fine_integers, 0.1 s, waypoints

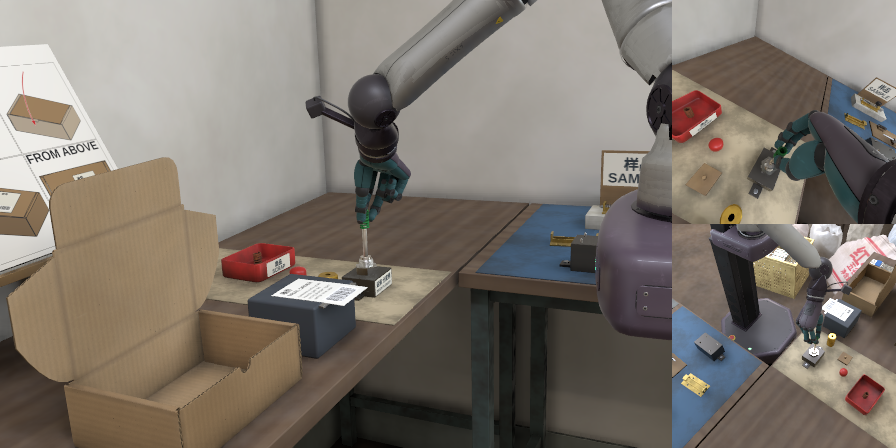R 555 -282 133, 27 0 -96, 0 -100 0, 8, tips 15 36 124, 24 59 125, 6 60 125, -10 43 56, -22 42 51. Base. Camera 93 828 431, 41 -88 -25, -91 -41 -6
55500,-28215,13293,-31093,-44,-4343,840,1482,3581,12429,2398,5884,12520,590,5957,12500,-974,4298,5573,-2203,4159,5060,0,0,0

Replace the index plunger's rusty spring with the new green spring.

55500,-28215,9293,-31068,-17,-4417,0,1581,4783,12030,2273,5265,12322,575,5341,12214,-984,4320,5565,-2170,4161,5054,-55,25,-1
